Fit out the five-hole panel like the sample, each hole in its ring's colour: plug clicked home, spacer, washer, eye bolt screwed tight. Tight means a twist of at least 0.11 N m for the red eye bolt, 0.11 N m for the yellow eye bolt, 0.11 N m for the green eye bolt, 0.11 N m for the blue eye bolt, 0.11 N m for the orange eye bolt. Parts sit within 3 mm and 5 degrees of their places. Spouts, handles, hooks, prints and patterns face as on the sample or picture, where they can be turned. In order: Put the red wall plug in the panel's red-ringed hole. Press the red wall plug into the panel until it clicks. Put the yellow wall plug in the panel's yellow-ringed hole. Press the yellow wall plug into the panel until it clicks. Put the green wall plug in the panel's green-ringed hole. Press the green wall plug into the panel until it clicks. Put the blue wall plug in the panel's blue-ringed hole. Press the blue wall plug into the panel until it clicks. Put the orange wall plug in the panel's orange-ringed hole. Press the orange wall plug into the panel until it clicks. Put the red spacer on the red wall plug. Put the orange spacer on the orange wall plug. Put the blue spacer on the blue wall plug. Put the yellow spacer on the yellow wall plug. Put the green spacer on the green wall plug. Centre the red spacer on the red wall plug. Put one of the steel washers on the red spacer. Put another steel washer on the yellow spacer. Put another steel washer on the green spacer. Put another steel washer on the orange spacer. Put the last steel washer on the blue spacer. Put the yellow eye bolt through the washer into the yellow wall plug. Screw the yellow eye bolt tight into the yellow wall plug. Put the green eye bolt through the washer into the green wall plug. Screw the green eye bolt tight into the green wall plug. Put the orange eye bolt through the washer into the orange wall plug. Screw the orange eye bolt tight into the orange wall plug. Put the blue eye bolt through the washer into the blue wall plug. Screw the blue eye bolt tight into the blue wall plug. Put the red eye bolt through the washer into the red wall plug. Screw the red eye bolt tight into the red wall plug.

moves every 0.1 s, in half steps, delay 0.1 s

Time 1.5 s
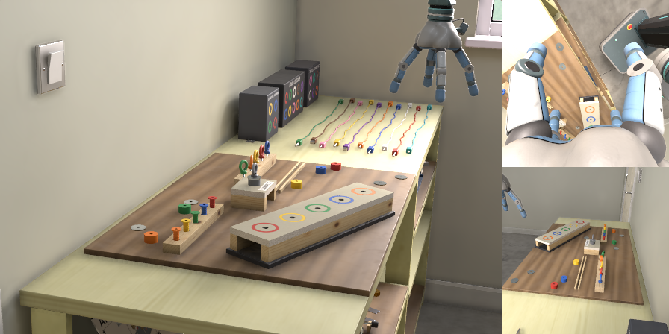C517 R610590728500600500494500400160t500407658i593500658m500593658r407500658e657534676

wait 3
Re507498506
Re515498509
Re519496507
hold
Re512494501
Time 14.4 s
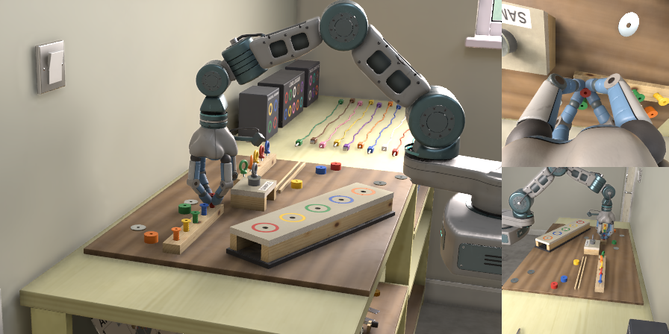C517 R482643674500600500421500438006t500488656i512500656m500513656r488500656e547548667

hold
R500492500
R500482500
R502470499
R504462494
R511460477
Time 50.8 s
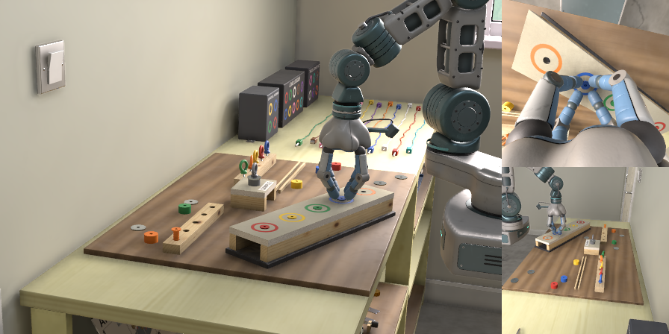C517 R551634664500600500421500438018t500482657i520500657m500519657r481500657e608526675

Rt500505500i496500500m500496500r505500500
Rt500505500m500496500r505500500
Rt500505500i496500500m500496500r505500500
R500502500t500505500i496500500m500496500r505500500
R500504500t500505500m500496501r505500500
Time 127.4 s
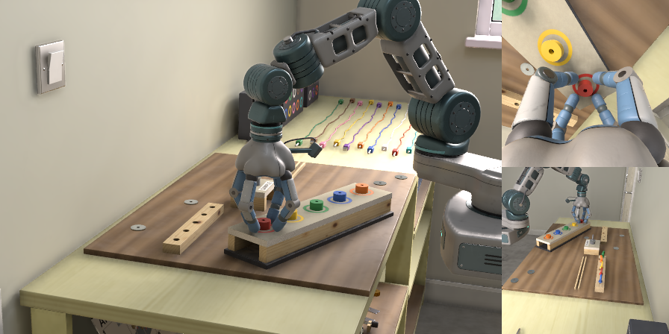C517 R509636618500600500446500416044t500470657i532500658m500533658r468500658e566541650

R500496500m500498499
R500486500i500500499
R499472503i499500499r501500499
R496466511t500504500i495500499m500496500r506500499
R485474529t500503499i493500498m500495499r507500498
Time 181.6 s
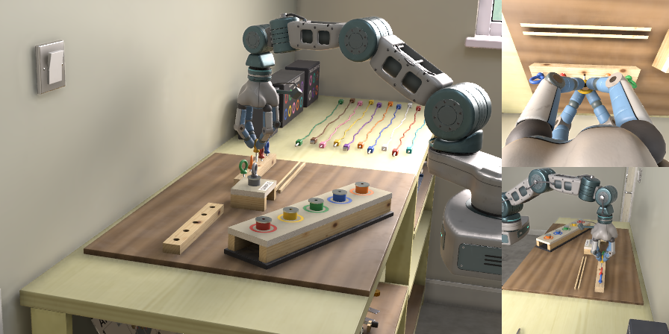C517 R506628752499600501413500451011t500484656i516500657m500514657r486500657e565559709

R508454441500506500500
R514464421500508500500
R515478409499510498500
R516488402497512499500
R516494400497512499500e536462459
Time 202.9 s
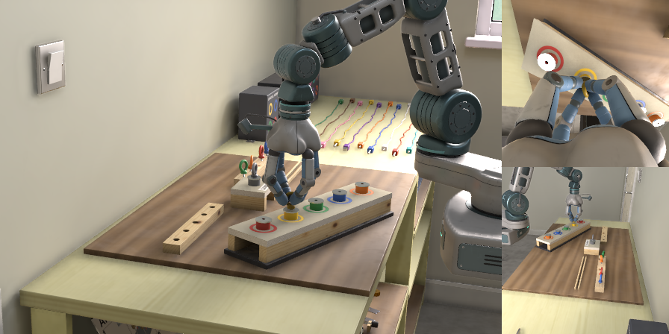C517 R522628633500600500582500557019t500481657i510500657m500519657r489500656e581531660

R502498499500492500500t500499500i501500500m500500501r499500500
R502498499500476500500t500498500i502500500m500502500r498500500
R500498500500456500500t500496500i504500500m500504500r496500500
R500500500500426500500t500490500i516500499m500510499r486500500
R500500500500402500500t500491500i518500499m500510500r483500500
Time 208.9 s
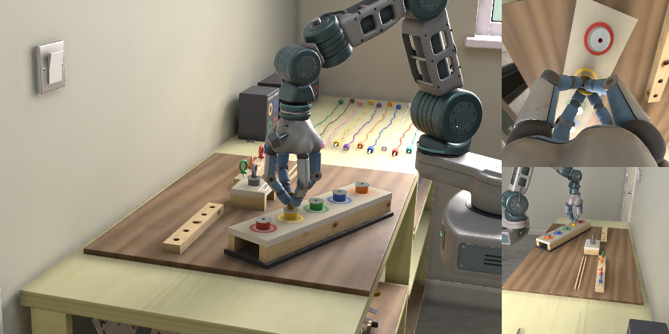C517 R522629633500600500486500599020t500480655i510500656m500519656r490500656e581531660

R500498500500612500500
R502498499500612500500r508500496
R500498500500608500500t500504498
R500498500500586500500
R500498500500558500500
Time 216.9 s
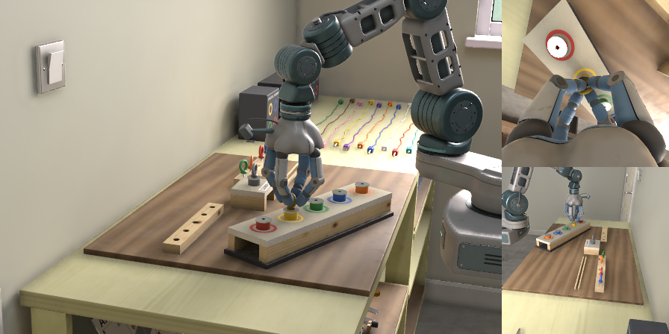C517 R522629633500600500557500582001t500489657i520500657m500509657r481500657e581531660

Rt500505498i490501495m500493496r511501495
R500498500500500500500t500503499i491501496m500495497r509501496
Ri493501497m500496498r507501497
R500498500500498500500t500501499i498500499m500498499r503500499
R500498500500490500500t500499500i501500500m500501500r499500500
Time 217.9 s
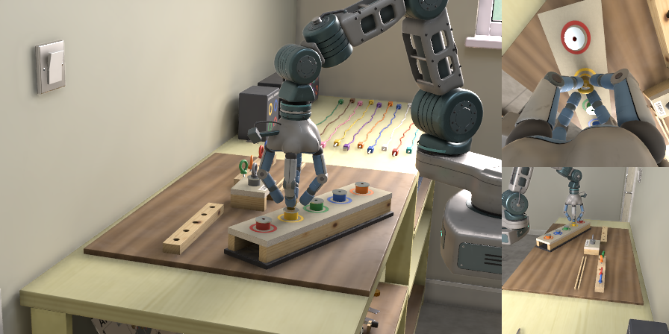C517 R522628633500600500496500600031t500474657i530500657m500524657r471500658e581531660

R500500500500388500500t500497500m500506500r501500500
R500500500500388500500t500502501m500499501r502500500e502508504
R500500500500390500500i495500500r505500500
R501500502502400499500t500511500i489500500m500489500r512500500
R500498500502416499500t500512500i489500500m500488500
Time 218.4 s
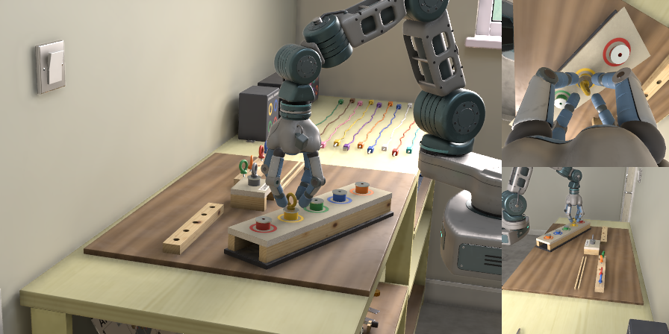C517 R522628634500600500414500550036t500473658i525500657m500528658r475500658e582532661

R500498500500450500500i495500500m500488500r505500500
R500500500i495500500m500495500r504500500
R500500500t500501499i498500499m500499499r503500499
Rt500505497i492500496m500493496r509500496
Rt500509495i487500493m500487493r514500493
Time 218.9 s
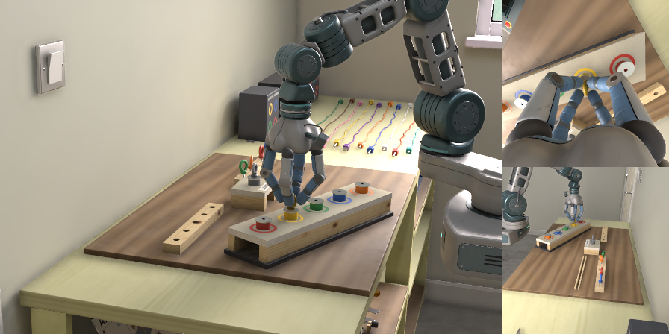C517 R522628633500600500405500530018t500482657i516500656m500519657r484500657e582532661

R500500500500504500500t500506497i492500496m500491496r508500496
R500500500500522500500t500506498m500491496r507500497
R500498500500544500500t500507497i492500496m500489495r508500496
R500500500500574500500t500508496i489500494m500487493r511500494
R500500500500598500500t500509495m500486492r512500493
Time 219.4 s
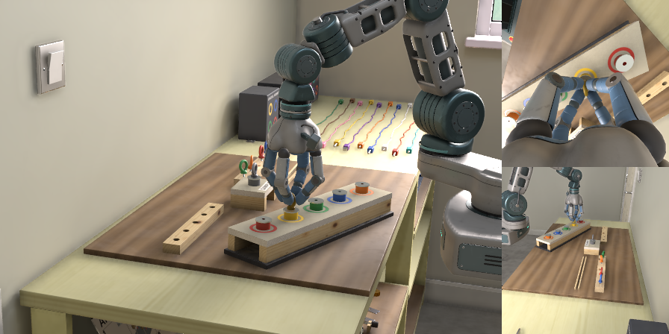C517 R522628633500600500419500559015t500484656i514500655m500517656r487500656e581532661

R500500500500610500500t500510495i486500492m500484491r514500492
R500500500500608500500t500511494i484500491m500482490r515500491
R500498500500588500500t500512494i483500490r516500490
R500498500500564500500
R500498500500554500500t500509495i487500493m500485492r512500493
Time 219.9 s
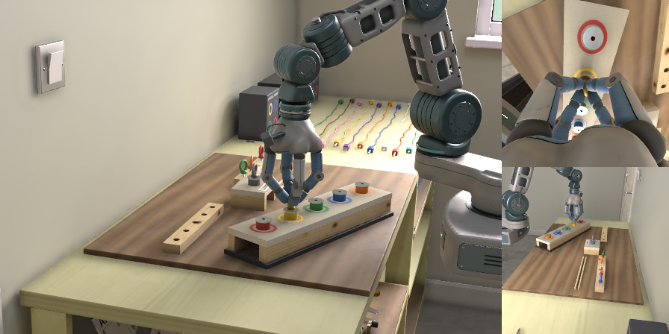C517 R522628633500600500491500600014t500484656i513500655m500517656r488500655e581531660

R500498500501550502500t500508496i489500494m500487493r510500494e504504505
R500498500501542502500t500509495i487500493m500484491r512500493
R501498502500532500500t500511495i485500492m500482490r514500492
R500500500500518500500t500512494i484500491m500481489r515500491
hold
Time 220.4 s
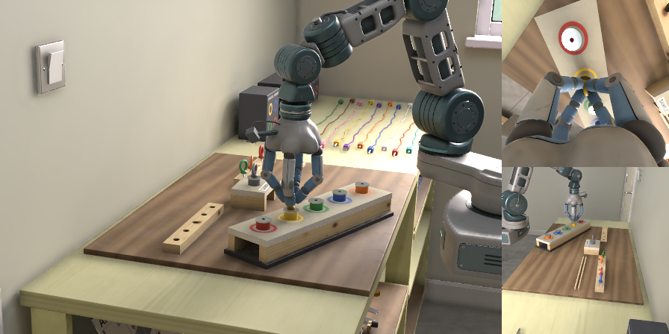C517 R522628633500600500524500597016t500483656i513500655m500518656r489500654e581532660

Rr513500492
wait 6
Rt500506497i492500496m500490495r507500496
Rt500499500i499500500m500501500r499500500
Rt500498500i502500500m500502500r498500500
Rt500496500i504500500m500504500r496500500
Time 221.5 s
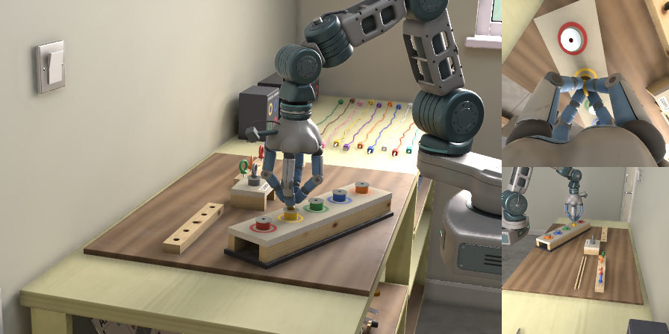C517 R523628633500600500524500597018t500482657i514500656m500519657r488500655e582532661

R499502503t500492500i511500500m500508500r488500501
Rt500490500i513500501m500510500r485500501
R500500500t500492501i510500502m500506501r488500502
Rt500497501
R500496500i502500501
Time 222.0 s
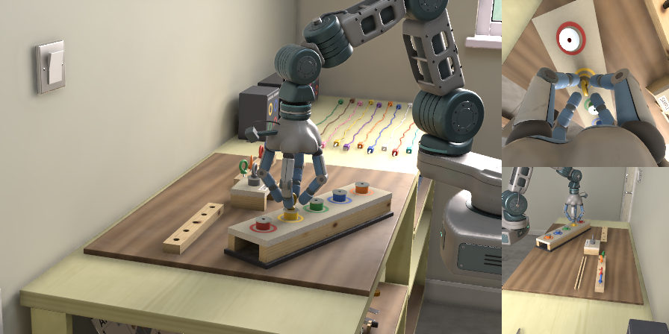C517 R522628634500600500525500597038t500471657i526500657m500528657r474500656e581532661

R500488500t500501500r499500501
R500476504i501500500
R497464512
R492464530500496500500t500502499i498500499m500497499r502500499
R486474555499494498500t500506497i490500496m500490496r509500496
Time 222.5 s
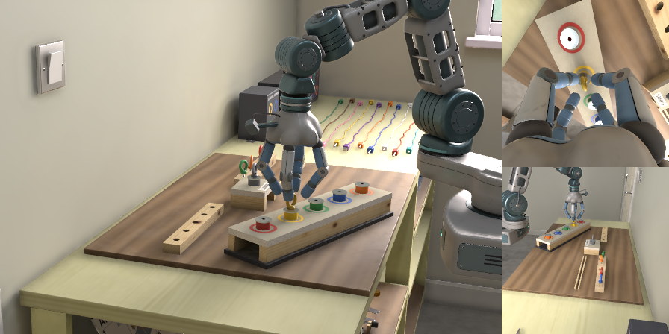C517 R522623635499600500524500597037t500472657i528500657m500528657r472500657e584530663

R479486578499492498500t500502499i497500499m500497499r503500499
R477496592498492501500t500506498i491500496m500491496r510500496
R475502598498490501500t500509497i486500494m500486494r515500494
R475504598500490500500t500511495i483500491m500482491r518500491
R475506598500490500500t500497503i506500504m500506504r494500504
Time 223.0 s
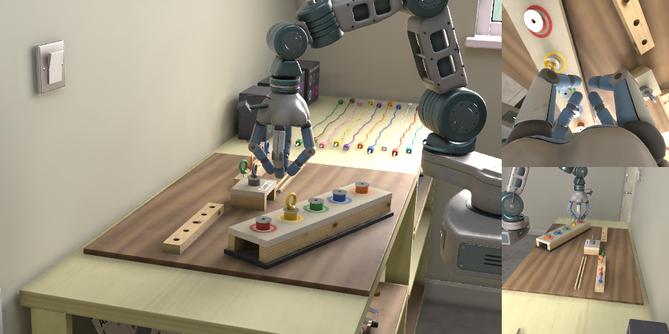C517 R516620658500600499516501599015t500481654i515500652m500515652r486500652e583531671

R473504598500490500500t500496503i505500504m500505504r495500504
R473504598500490500500t500491505i512500507m500511506r488500507
R475506598500490500500t500497502i507500503m500507503r492500503
R475504598500490500500r494500502
R475504598500490500500i503500501
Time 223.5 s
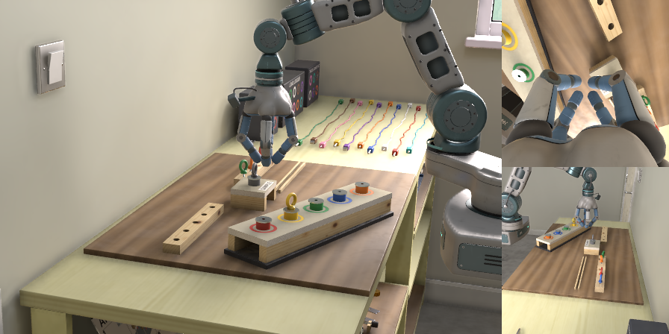C517 R510622685501600498507502600027t500476657i522500657m500522657r478500657e577536680

R475506598500490500500e474530543
R475510598501490502500
R475516598501492502500
R475524593500492500500
R475528589500490500500
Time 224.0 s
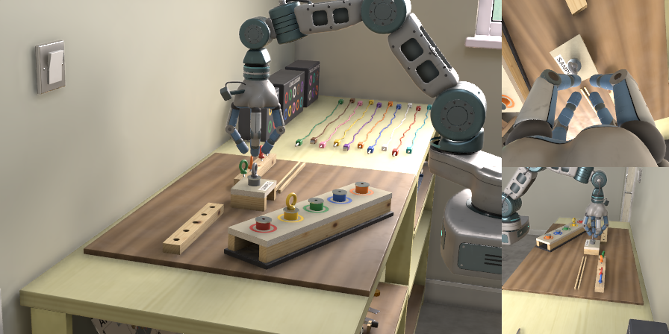C517 R502625714501600497497503600029t500476658i524500657m500524657r476500657e568545692

R478530585501490502500
R482526570501494502500
R486518546501496502500
R491510524
hold
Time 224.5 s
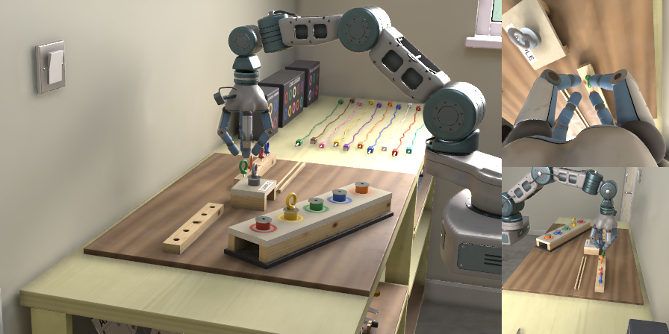C517 R498631729501600497491503600029t500476658i524500657m500524657r476500657e561554700

R499500503500500500500
hold
hold
hold
hold
R501508497500498500500
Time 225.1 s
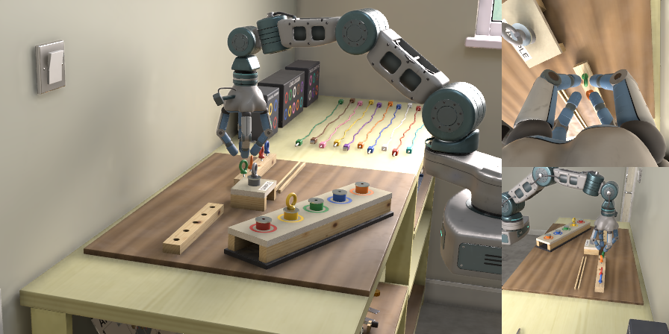C517 R498631730501600497491503600029t500476658i524500657m500524657r476500657e561555700

R501518497
R500528500
R500534500500498500500
R500528500
R500518500
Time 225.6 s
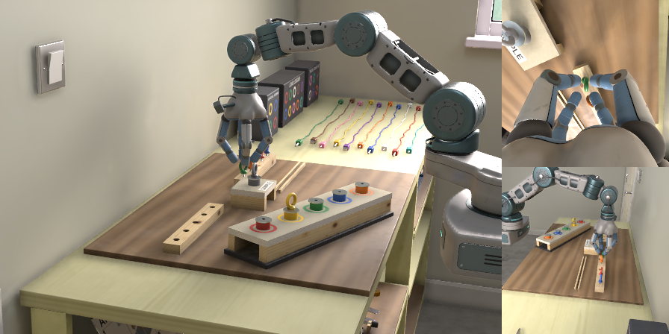C517 R498637730501600497489503599029t500476658i524500657m500524657r476500657e560556700

hold
R500504500
hold
Rt500505500i496500500m500495500r504500500
hold
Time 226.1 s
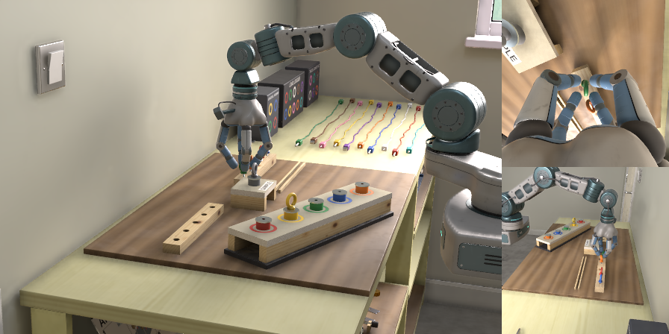C517 R498639730501600497489503599029t500476658i524500657m500524657r476500657e560557701

Rt500505500i495500500r504500500
Rt500506500i495500500m500495500r505500500
Rt500505500i495500500m500495500
Rt500506500i495500500m500495500r505500500
Rt500500499i501500500m500495500r505500500
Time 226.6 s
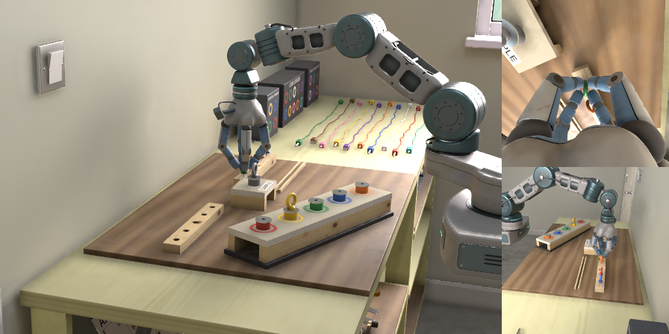C517 R498639730501600497489503599014t500484658i518500658m500517658r482500657e560557701

Rt500503499i497500499m500497499r502500499
Rt500506497i492500496m500493496r506500496
Rt500509496i487500494m500489494r510500494
Ri486500493m500488493r512500494
Rr511500495
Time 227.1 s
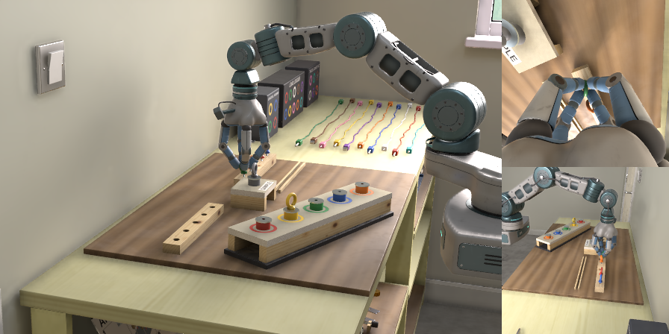C517 R498639730501600497489503599010t500486657i516500657m500515657r484500657e560557701

hold
hold
R500492500
R500482500
R500468500
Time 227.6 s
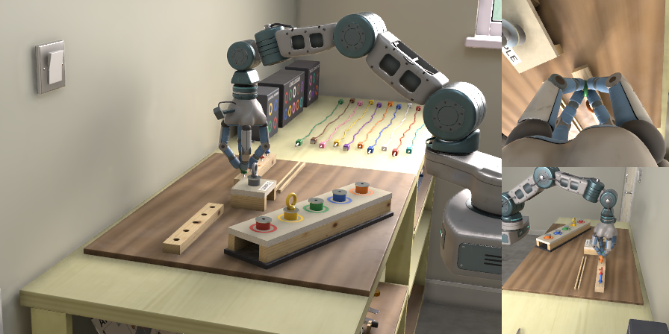C517 R498638730501600497489503599009t500486657i516500657m500515657r485500657e560556700

R502456499e508490498
R505450491500492500500e514486496
R509450482500480500500
R518456459501456502500
R530462436501432502500
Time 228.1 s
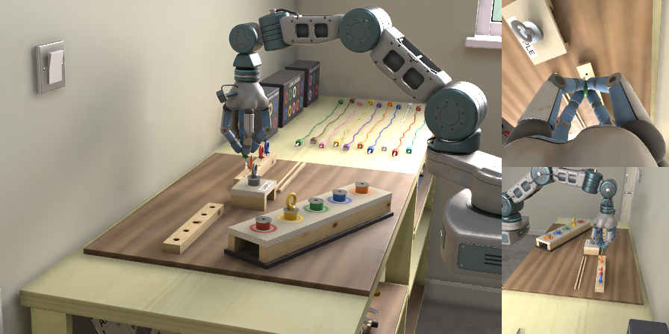C517 R500626727501600497478503598009t500486657i516500657m500515657r485500657e565550698

R540464420501414502500
R543466412498404501500
R542472410498400501500
R544478409500400500500e555472466
R544488409500400500500e554478469
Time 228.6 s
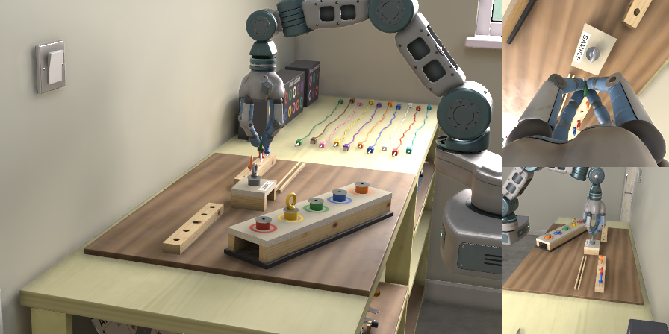C517 R510618705500600498413501549009t500486657i516500657m500515657r485500657e580539687

R544494409498400501500
R544498409498400501500
R544498409500400500500
R543498407500400500500
R541498408500400500500m501490495
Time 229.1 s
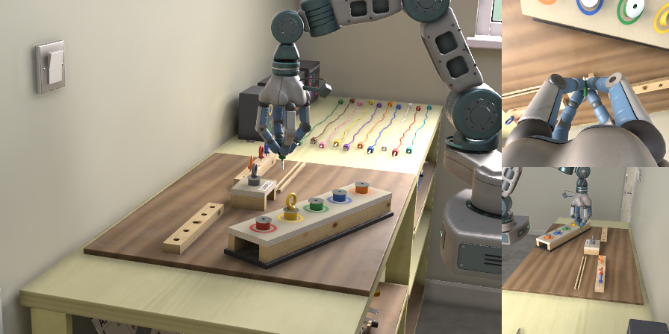C517 R522616680500600499409500458009t500486657i516500657m500515657r485500657e593533679

R544500409500400500500
R545500411500400500500
R542498414500404500500
R536498421500412500500
R528498441500434500500
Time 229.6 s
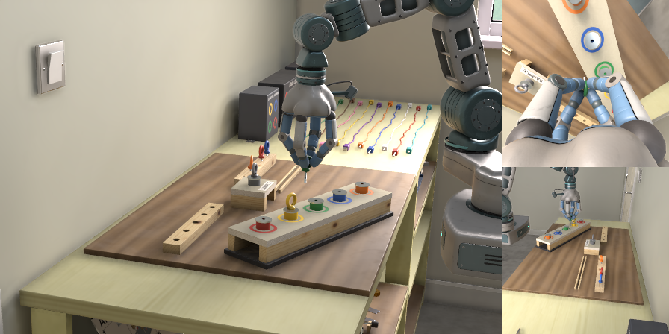C517 R533616656499600500478500402009t500486657i516500657m500515657r485500657e600529673

R517500461499458498500
R509500482499480498500
R502500495
Rm501490495
Rm501490495
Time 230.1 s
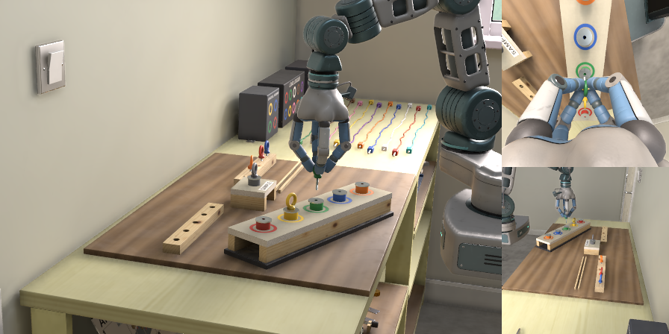C517 R536616649500600500505500400009t500486657i516500657m500515657r485500657e601529672

Rm501490495
R498508501498500496500m501490495
R496516502496498495500m501490495
R496522502496496495500m501490495
R498522501496498495500m502490495
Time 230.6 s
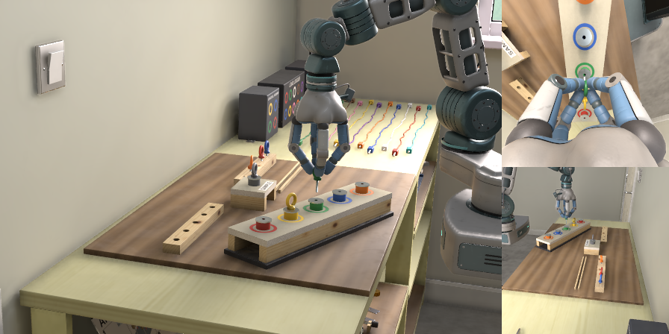C517 R536619649502600498506498400009t500486657i516500657m500515657r485500657e598530672

R500522500m502490495
R500522500500500500500m502490495
R500522500m502490495e498512496
R500520500m502490495e497512497
R500516500m502490495
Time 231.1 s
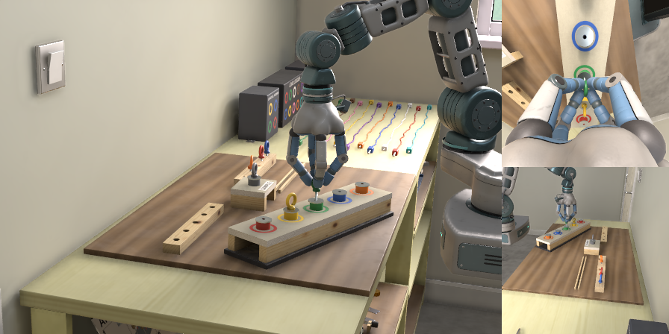C517 R536625649504600497507497400009t500487657i516500657m500515657r485500657e596532672

R499512498m502490495
Rm502490495
Rm502490495
Rm502490495
Rm502490495
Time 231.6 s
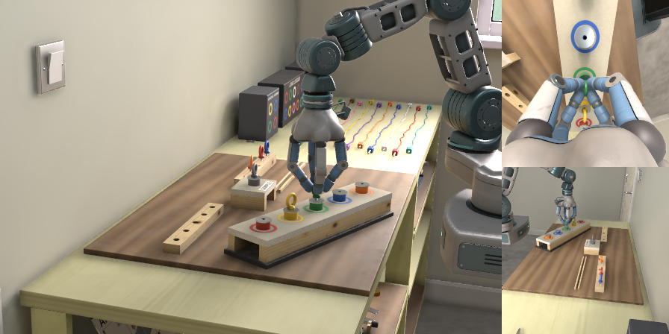C517 R536627649504600497507497400009t500487657i516500657m500515657r485500657e596532671

Rm502490495
R499502498m502490495
R499504498m502490495
Rm502490495r509500495
R498504501500504500500m502490495
R498504501500522500500m502490495
R498504501500546500500m502490495
R498504501500572500500i487500493m502490495
R498504501500592500500m502490495
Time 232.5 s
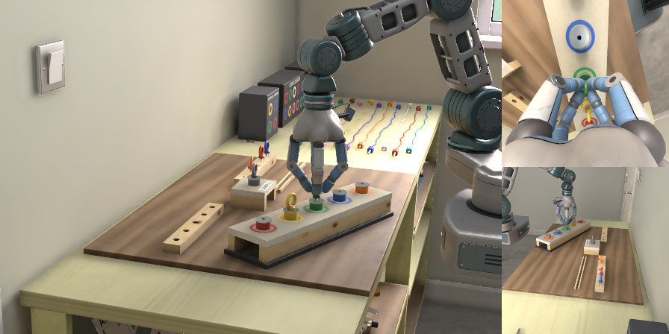C517 R536627649502600496483497401009t500487657i516500657m500515657r485500656e597532672

R498504501499600498500m502490495
R498504501499602498500m502490495
R498504501500602500500m502490495
R498504501500602500500m502490495r508500496
R498504501500602500500t501506497m502490495
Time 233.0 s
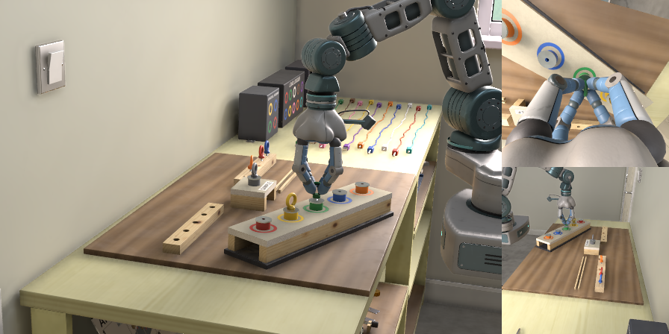C517 R536627649499600495412497453009t500487657i516500657m500515657r485500656e599531672

R498504501500602500500t501506497m503490495
R498504501500602500500t501506497m503490495e510504498
R499504503500602500500t501506497i487500493m503490495
R501504502500602500500t501506497m503490495
R499504503500602500500t501506497m503490495
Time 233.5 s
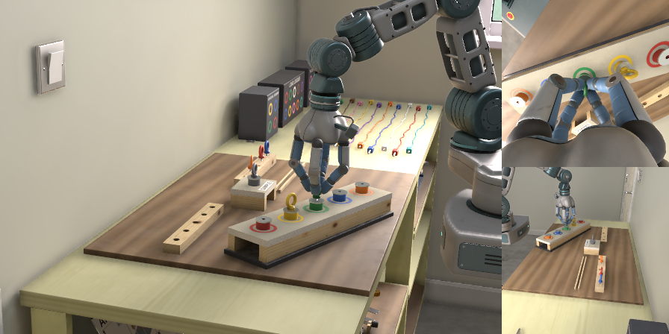C517 R536627649495600499410497543009t500487657i516500657m500515657r485500656e600531671

R499504503500602500500t501506497m503490495
R501504502500602500500t501506497m503490495
R501504502500602500500t501506497m503490495
R501504502500602500500t501506497m503490495
R501504502500602500500t501506497m503490495e497508495
